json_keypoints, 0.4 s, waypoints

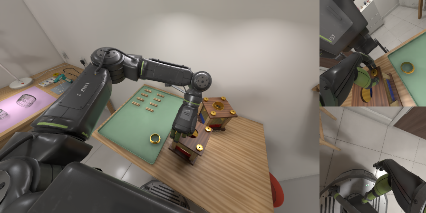R -63 -312 445, 37 52 -77, -38 -67 -64, 96, tips 15 -12 123, 21 106 124, 4 106 125, -13 107 122, -28 104 102. L 325 25 1016, 0 1 -100, 99 -11 0, 30, tips 15 -24 124, 24 -69 125, 6 -70 125, -10 -40 61, -22 -40 55. Base. Head 19 48. Camera 95 24 1424, 63 22 -74, 32 -95 0
{"right": {"points": [-108.0, -374.7, 536.8, -41.5, -273.1, 481.7, -85.0, -351.1, 407.6], "thumb": [15.0, -12.0, 123.1], "index": [21.1, 105.7, 124.2], "middle": [4.0, 106.4, 125.3], "ring": [-12.5, 106.7, 121.6], "little": [-28.1, 104.4, 102.2]}, "left": {"points": [325.4, 24.3, 1135.8, 350.4, 22.7, 1015.8, 300.5, 28.2, 1015.9], "thumb": [15.4, -24.3, 124.0], "index": [23.7, -69.3, 125.2], "middle": [5.7, -69.8, 125.5], "ring": [-9.7, -39.9, 60.6], "little": [-21.9, -39.9, 54.6]}, "base": [0.0, 0.0, 0.000], "head": [0.329, 0.837]}

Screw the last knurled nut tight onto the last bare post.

{"right": {"points": [-108.4, -374.0, 537.1, -42.0, -272.5, 482.0, -85.4, -350.5, 408.0], "index": [21.1, 105.6, 124.3], "ring": [-12.6, 106.7, 121.6]}, "left": {"points": [325.5, 24.8, 1137.0, 345.5, 40.1, 1017.1, 305.3, 10.2, 1017.0], "thumb": [15.5, -24.1, 124.0], "index": [23.8, -68.9, 125.2], "middle": [6.7, -69.9, 125.5], "ring": [-9.7, -40.0, 63.5], "little": [-21.0, -39.0, 59.6]}, "base": [0.2, -0.5, 0.000]}
